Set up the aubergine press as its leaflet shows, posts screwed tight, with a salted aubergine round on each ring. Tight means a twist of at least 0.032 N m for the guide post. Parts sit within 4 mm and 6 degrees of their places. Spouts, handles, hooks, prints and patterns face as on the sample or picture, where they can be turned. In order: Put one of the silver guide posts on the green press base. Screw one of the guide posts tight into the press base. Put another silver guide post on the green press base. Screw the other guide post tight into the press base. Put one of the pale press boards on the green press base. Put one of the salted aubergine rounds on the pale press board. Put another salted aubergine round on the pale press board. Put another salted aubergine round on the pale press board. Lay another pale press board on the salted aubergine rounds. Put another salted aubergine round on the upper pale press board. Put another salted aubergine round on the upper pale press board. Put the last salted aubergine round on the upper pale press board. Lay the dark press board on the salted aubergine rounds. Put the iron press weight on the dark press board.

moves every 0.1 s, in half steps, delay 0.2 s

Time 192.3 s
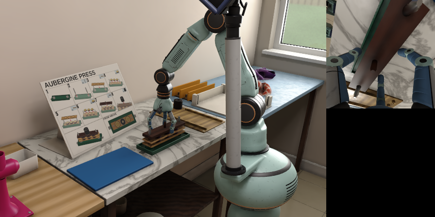C521 R507662619501600500425501566093t500444647i546527647m454527647e558533594

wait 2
Rt500499500i501501500m498501500
Rt500492502i507504502m492504502
Rt500484502i516509502m484509502
Rt500480501i520512500m480511500
Rt500483499i516510498m484509498
Rt500488498
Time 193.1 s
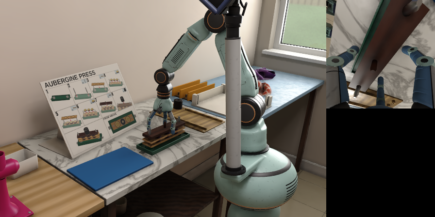C521 R507662619501600500425501566118t500433649i558533649m442534649e558533594

Rt500493498
Rt500497499i502501500
hold
R500488500t500513500i489494500m511494500
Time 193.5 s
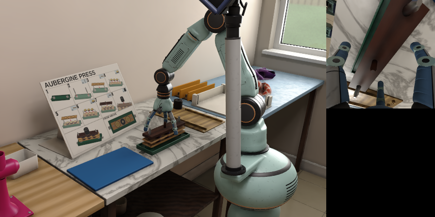C521 R507662619501600500425501566142t500418647i570541647m430541647e558533594

R500466500i489494500
R504442505503498500500t500511500i491494500m510494500
R504418515505496504500t500507499i492495499m509495499
R509412534509494508500t500506500i491494500m510494500
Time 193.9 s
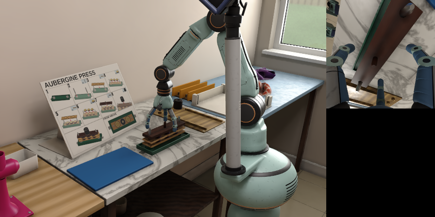C521 R507657619501600500425501566125t500429647i561536647m440535647e560532593

R517426561515492516500t500505500i490495500m510494500
R521450582522488521500t500506500i490494500m511494500
R524476593526486523500t500507500i490494500m510494500
R525494600528486519500t500508500i490494500m509495500
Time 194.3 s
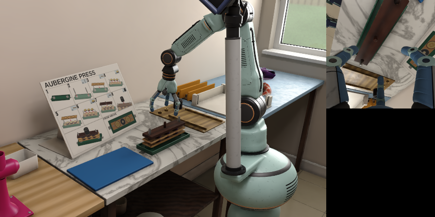C521 R510640629491599509422487561105t500436647i551530647m450529647e574527587

R525500604525486513500t500509500i496498500m504497500
R525502607522486508500t500509500i496498500m503498500
R525502607521486504500t500509500i497498500
R524502608517486499500t500498500m503499500
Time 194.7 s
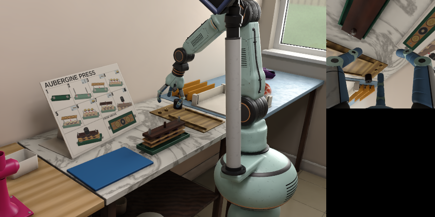C521 R515638652477594525419467548084t500446647i542524647m459523647e578526586

R522502607514486495500t500502500i492495499m508496499
R524504608513488490500t500502500i498499500m502499500
R524502608511488489500t500509499i494497499m506496499
R524502608510488490500t500501500i501501500m498501500
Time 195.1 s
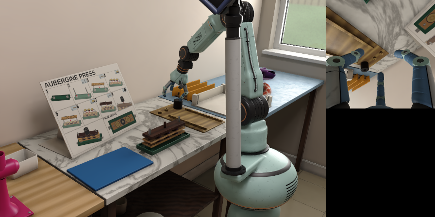C521 R520638675475591532414464535074t500450647i537521646m464521646e574528594

R524502608507488489500t500501500i503502500m496502500
R524502608505486486500
R522502607502486486500t500501500
R521510605500488487500
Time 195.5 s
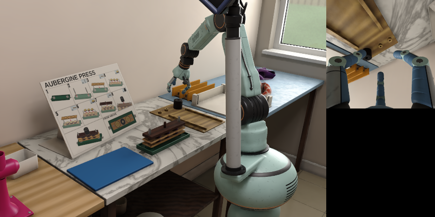C521 R526638699479591535408470524072t500454647i537522646m463521646e570533608

R521524602500488487500
R519548586501488489500
R512574561501492492500
R507580535
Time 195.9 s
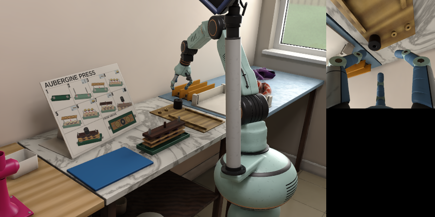C521 R531641722486593532403480515074t500455647i539522646m461523646e566544625

R504566515502498499500
R501540504
R500516500
hold
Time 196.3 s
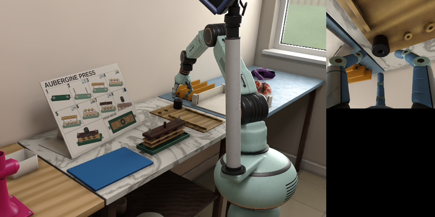C521 R533657729487594532402483511074t500455647i539523646m461523646e564554636

hold
hold
hold
R499516498
R499534498
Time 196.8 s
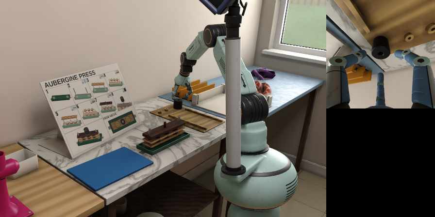C521 R533658729487594532402483511074t500455647i539523646m461523646e564555637

R500542500499502498500
R500544500
R500538500
R500530500
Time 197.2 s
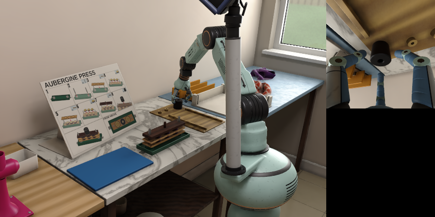C521 R533665729488594532402484512074t500455647i539523646m461523646e563558639

R500518500
R500506500
hold
Rt500506500i495497500m505497500
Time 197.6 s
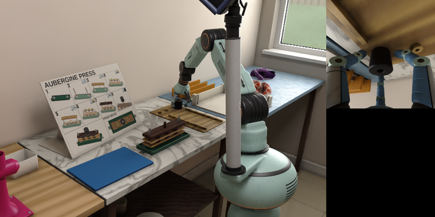C521 R532671729488594532402483512074t500455647i539523646m461523646e562561641

Rt500512500i490494500m510494500
Rt500512500i490494500m510494500
Rt500512500i490494500m510494500
Rt500512500i490494500m510494500
Rt500501500i499499500m501499500
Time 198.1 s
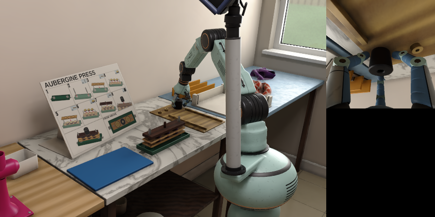C521 R533671729488594532402483512056t500465647i531518647m468518646e562561641

Rt500510496i487492495m514492495
Rt500520491i474485487m526485487
Rt500528487i467481480m534480480
Ri468481481m533481481
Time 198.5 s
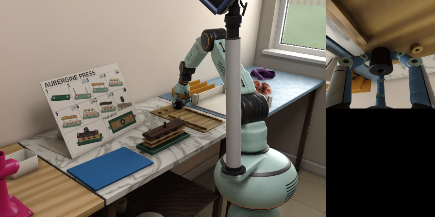C521 R533670729488594532402483512051t500468647i529517647m470517647e562561641

Rt500526488
hold
hold
R500480500501500502500
R499456498
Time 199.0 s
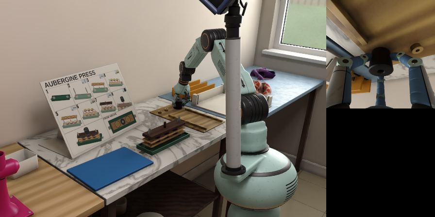C521 R533671729488594531402484512048t500469646i527517646m471517646e562561641

R499426496501498502500
R499406488
R496398472500496500500
R492406451499492498500m531482483
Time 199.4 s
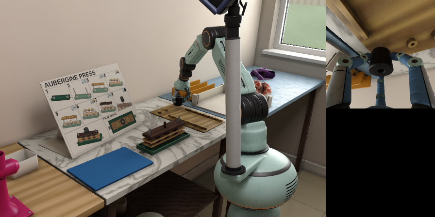C521 R532663728487594532402483512047t500469646i528516646m472516646e563557638

R488428429499488498500
R484444414499484498500
R481468404496482498500
R481484398496482498500
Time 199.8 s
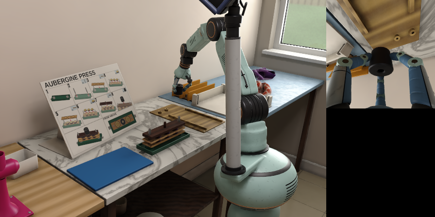C521 R531644718486594531402484506047t500469646i528516646m472516646e566545626

R481494398498482497500
R481496398499480498500
R482498395497480500500
R482496395497482500500
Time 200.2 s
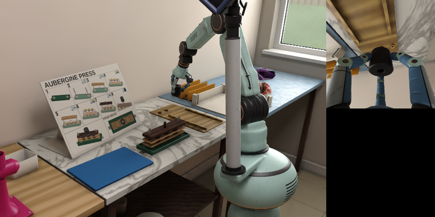C521 R526639696484595527401485493047t500469646i528516646m472516646e568535611

R480496396497482500500
R481496398496480498500
R481496398497482500500
R482498395497482500500
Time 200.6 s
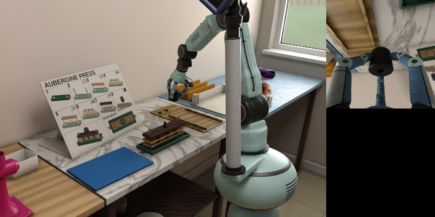C521 R522639673481595524403486479047t500469646i528516646m472516646e572529598

R483496397497480500500
R481496398497480500500
R481498398498482501500
R481498398498482501500
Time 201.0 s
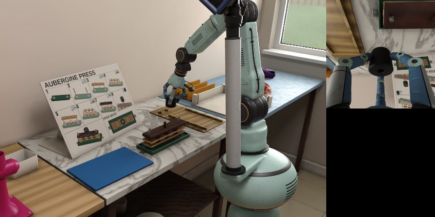C521 R517639650478596520407486465047t500469646i528516646m472516646e578526587

R481498398498482501500
R482502405498482501500
R485508425497486500500
R490510452497490500500
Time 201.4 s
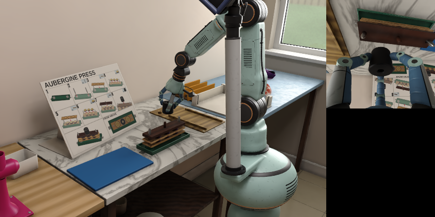C521 R513640628475595517413486453047t500469646i528516646m472516646e585524580

R494506476
hold
R500496500500500500500
R500496500
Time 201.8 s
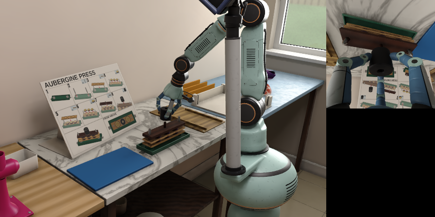C521 R511642616474596514417485446047t500469646i528516646m472516646e586524580

Ri468480481
hold
hold
R500508500
R500518500
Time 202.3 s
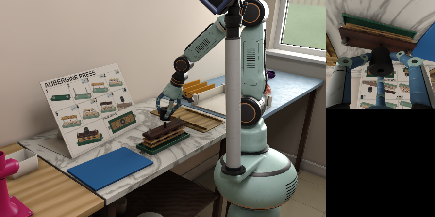C521 R511642616474596514417485446047t500469646i528516646m472516646e586524580

R500520500
R500518500
R502524499
R502526499
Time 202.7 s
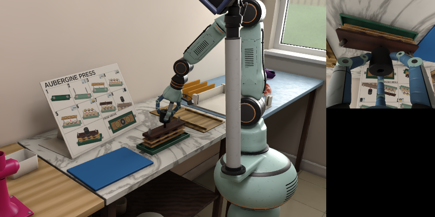C521 R510646616474596514417485446047t500469646i528516646m472516646e583524581

R500522500503500500500
R500514500m530481484
R503506498500500500500
hold
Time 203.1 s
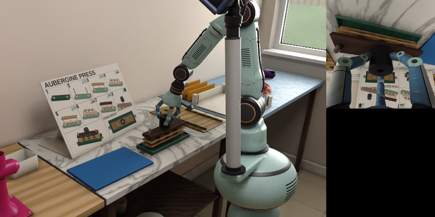C521 R510652616474595514417486446047t500469646i528516646m472516646e578525584

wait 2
R500500500t500520491i475484487m524486489
Rt500507498i491494497m509495498
Rt500499500i501500500m499500500
R500500500t500497500i503502500m497502500
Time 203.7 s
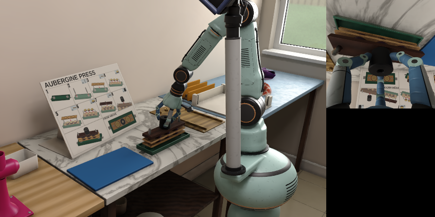C521 R511653616474595514417485446048t500468646i528516646m472516646e577526584

Rt500496500i504503500m496503500
Rt500485500i513508500m487508500
Rm489507500
Rt500490500i508505500m492505500
Rt500497500
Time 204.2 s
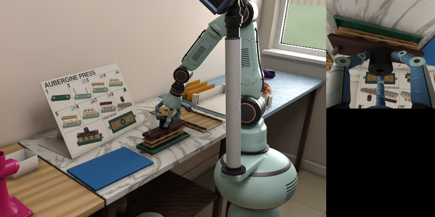C521 R510653616474595514417486446061t500462647i533519647m466519646e577526584

hold
R500496500
R500476500
R500456500
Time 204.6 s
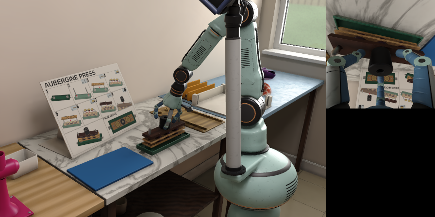C521 R511653616474596514417486446080t500452647i541524647m459524646e577526584

R502442499
R503434498
R511426494
R518426491
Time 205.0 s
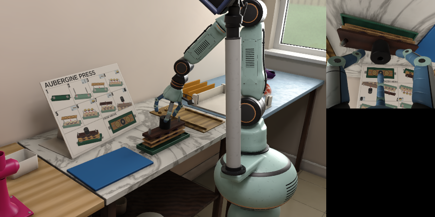C521 R511642616474595515417486446080t500452647i541524647m459524646e584524581

R520436490
R515452491
R506474495
hold
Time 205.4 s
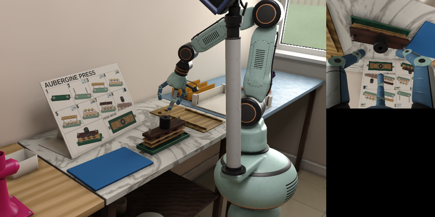C521 R514627614474595515417486446080t500452647i541524647m459524646e598524574

R500500500
hold
hold
hold
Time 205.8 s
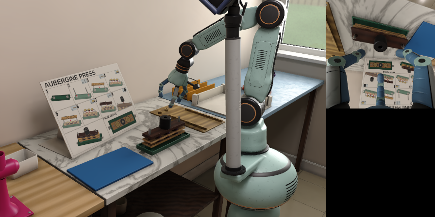C521 R515625613474595515417486446080t500452647i541524647m459524646e601524573

hold
hold
hold
hold
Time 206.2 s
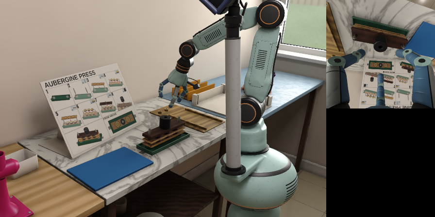C521 R515625613474595515417486446080t500452647i541524647m459524646e601524573

hold
hold
hold
hold
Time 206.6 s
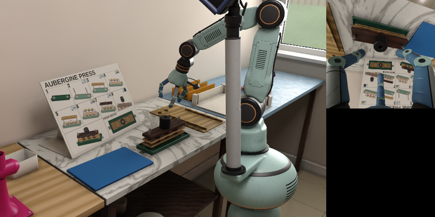C521 R515625613474595515417486446080t500452647i541524647m459524646e601524573

done
